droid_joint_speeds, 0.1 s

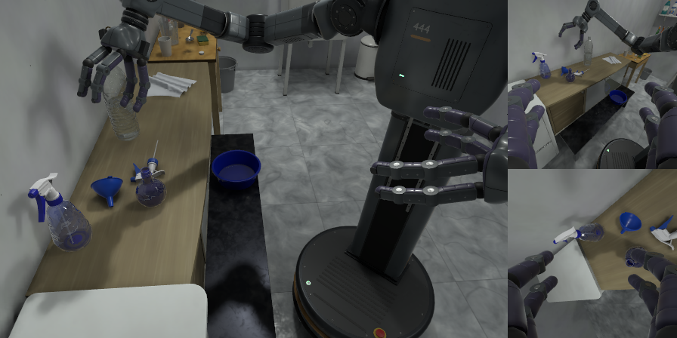R joints -9 64 37 96 -104 81 -23, 611 -572 1191, 61 8 -79, -76 -21 -61, 115, tips 22 -67 176, 22 67 176, -22 67 176, -22 -67 176. L joints 14 39 0 118 -67 87 -137, 458 87 1279, -5 -95 -32, -100 3 8, 151, tips 22 88 176, 22 -88 176, -22 -88 176, -22 88 176. Torso joints 737. Camera 947 183 1616, -57 -50 -66, -66 75 0

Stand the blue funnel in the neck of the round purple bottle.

[0.25, 0.26, -0.57, -0.38, 0.18, -0.04, 0.53, 0.24, 0.000, 0.000, 0.000, 0.000, 0.000, 0.000, 0.000, 0.000, 0.000, 0.000, 0.000, 0.000, 0.00, 0.00, 0.00, 0.00, 0.00, 0.00, 0.00, 0.00, 0.000, 0.000, 0.000, 0.000, 0.000, 0.000, 0.000, 0.000, 0.000, 0.000, 0.000, 0.000, 0.000]
